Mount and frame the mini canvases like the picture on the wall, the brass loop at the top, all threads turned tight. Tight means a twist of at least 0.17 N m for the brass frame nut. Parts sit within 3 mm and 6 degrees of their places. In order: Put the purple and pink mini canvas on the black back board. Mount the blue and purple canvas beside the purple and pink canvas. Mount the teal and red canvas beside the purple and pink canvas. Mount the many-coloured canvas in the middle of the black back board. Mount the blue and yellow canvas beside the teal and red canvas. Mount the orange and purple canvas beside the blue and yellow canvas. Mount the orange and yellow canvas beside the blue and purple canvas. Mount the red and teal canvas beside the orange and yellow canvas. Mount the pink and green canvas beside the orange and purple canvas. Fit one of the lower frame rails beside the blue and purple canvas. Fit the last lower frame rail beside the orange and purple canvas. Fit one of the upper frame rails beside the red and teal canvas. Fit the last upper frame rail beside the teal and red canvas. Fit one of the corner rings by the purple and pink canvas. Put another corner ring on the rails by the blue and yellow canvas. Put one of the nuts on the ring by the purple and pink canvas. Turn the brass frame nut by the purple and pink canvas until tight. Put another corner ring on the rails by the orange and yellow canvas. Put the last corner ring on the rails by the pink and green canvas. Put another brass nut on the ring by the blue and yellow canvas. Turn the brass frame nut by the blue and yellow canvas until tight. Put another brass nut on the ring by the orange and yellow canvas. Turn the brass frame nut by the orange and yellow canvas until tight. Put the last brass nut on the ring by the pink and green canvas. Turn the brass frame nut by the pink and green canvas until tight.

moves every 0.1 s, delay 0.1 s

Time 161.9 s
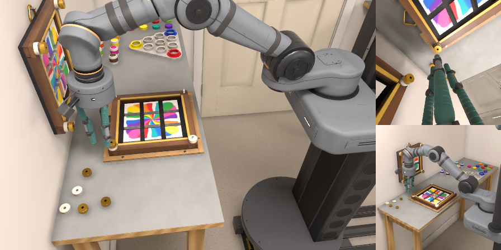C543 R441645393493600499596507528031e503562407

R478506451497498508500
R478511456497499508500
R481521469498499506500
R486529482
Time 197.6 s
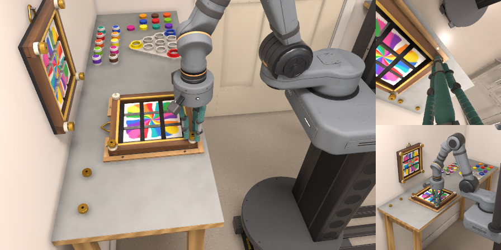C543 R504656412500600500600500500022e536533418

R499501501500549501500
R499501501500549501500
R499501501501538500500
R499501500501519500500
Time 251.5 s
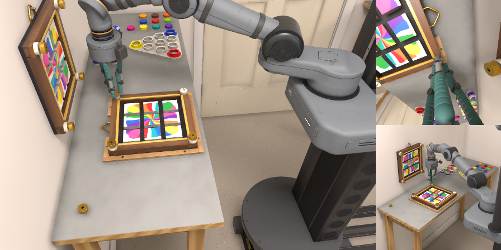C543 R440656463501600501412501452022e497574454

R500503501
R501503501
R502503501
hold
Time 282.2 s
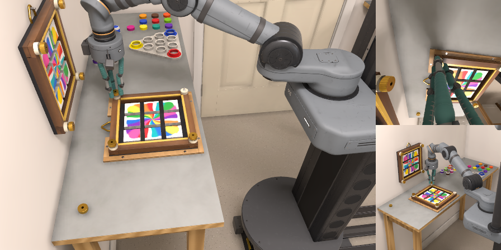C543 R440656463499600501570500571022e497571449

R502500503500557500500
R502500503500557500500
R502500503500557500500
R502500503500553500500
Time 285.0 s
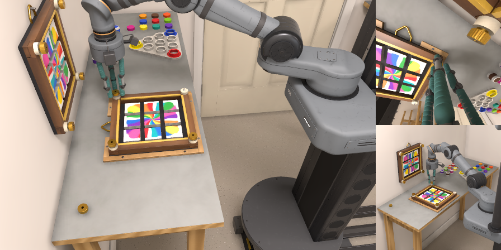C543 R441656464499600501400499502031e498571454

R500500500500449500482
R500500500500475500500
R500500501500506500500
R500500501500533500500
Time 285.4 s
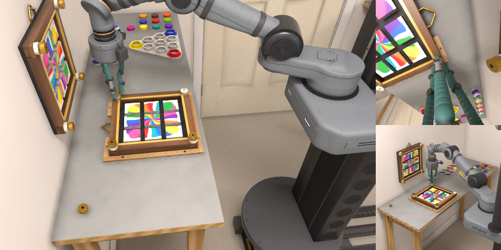C543 R441656463500600501406500465023e498571454

R500500502500549500500
R500500502500555500500
R500500502500557500500
R500500502500557501500
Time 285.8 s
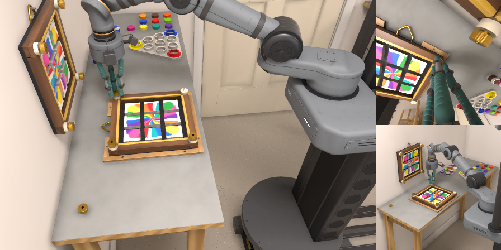C543 R441656463500600501409499541022e498571453

R500500502500557501500
R500500502500557500500
R500500503500557500500
R500500503500557501500
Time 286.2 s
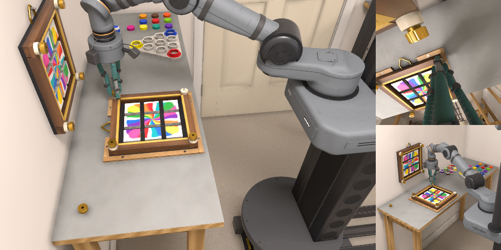C543 R441657463500600501471499596022e497570451

R500500503500557501500
R500500503499557501500
R500500503500557500500
R500500503500557500500
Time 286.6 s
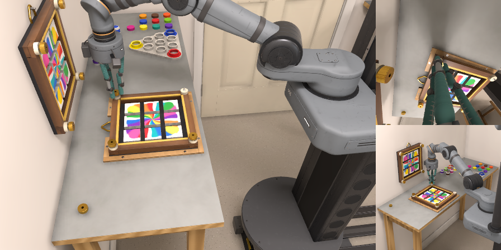C543 R440657463500600501562499579022e497571450

R500500502500557501500
R501500502500557501500
R501500502500556500500
R500500502500556500500
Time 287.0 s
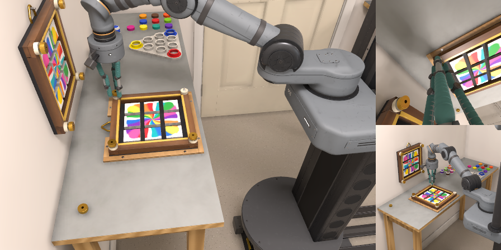C543 R440657463499600501599500516022e497572448

R500500502500553500500
R500500502500533500500
R500500502500512500500
hold
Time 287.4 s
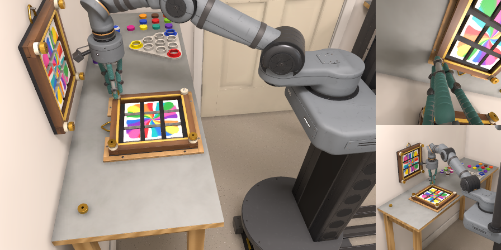C543 R440657463500600501594501465022e497574447

hold
R501500501500491500510
R501500501500481500509
R501500501500465500500
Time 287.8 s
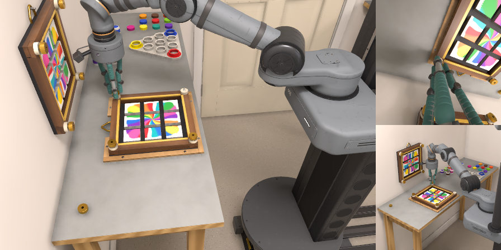C543 R441657464500600501597501478027e497573447

R500500499500451500500
R499500498500445500500
R500500499501444500500
R500500500501444500500
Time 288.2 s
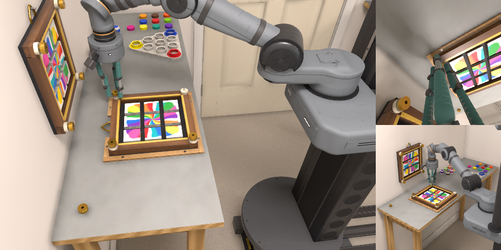C543 R441657464499600502584500554031e497571449

R500500500500444499500
R500500500500444499500
R500500500500444500500
R501499500500444500500
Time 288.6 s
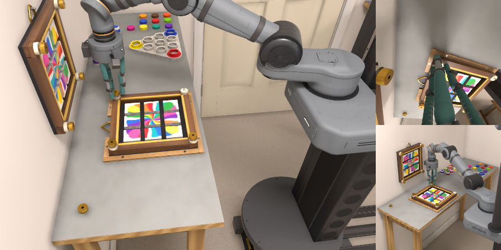C543 R440657464499600502515498599031e498570451

R501500500500444499500
R500501500500444499500
R500501500500444500500
R500500500500444500500
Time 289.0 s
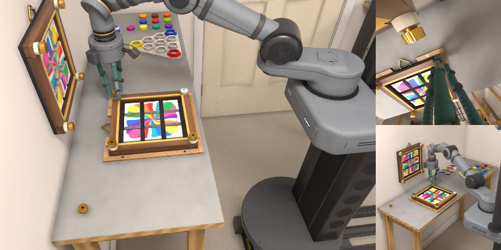C543 R441657464499600501436499576031e498570453

R500499500501444500500
R500500500501443499500
R500500500500444499500
R500500500500444500500
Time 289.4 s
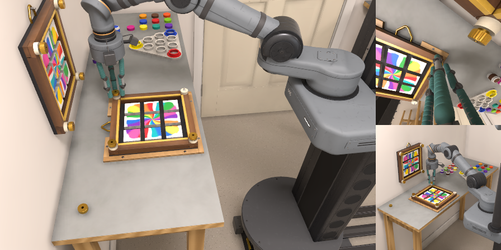C543 R441657463500600501400500502031e498571454

R500500500500449500482
R500500499500475500500
R500500500500506500500
R500500501500532500500
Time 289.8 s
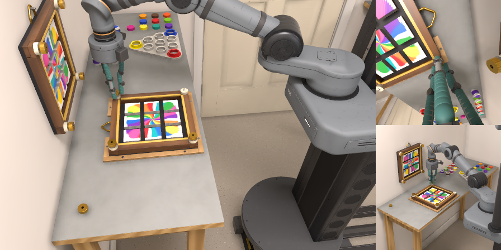C543 R441657463499600501404500471022e498571454

R500500501500549500500
R500500501500556500500
R500500501500557500500
R500500501500556500500
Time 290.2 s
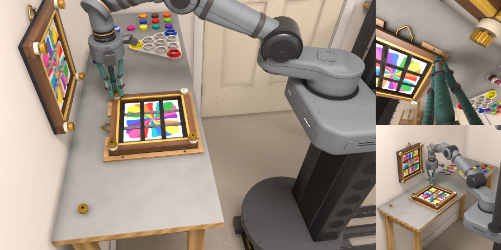C543 R441657463500600501409499542022e498571453

R500500501500556501500
R500500501500556501500
R500500502499556501500
R500500502499556501500
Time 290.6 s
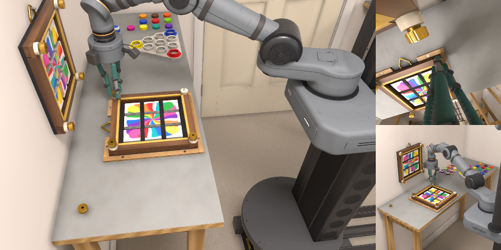C543 R440657463499600501471499596022e498570451

R500500502500556500500
R500500501500557500500
R501500501500557501500
R501500501500556501500
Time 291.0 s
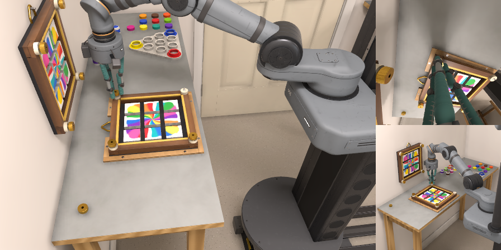C543 R440657463499600501553499585022e497571449

R501500501499556500500
R501500501499556500500
R501500501500556500500
R501500501500557500500
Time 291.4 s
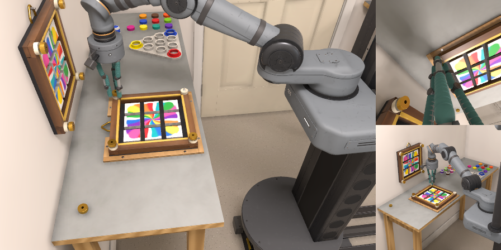C543 R440657463499600501599500516022e497572448

R501500501500553500500
R501500501500532500500
R501500501500511500500
hold
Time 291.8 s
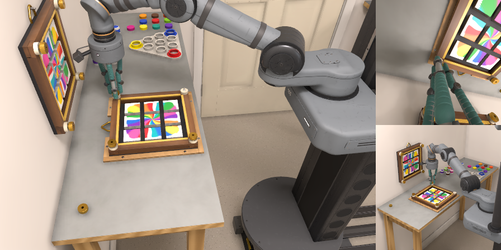C543 R441657463500600501594501466022e497573447

hold
R500500500500492500510
R500500500500482500509
R499500500500465500500
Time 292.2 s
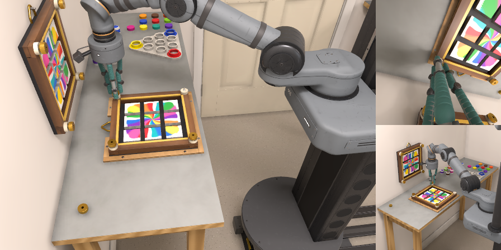C543 R441657464500600501597501477029e497573447

R499500499500451500500
R500500499500445500500
R500500499500444500500
R500500500501444500500
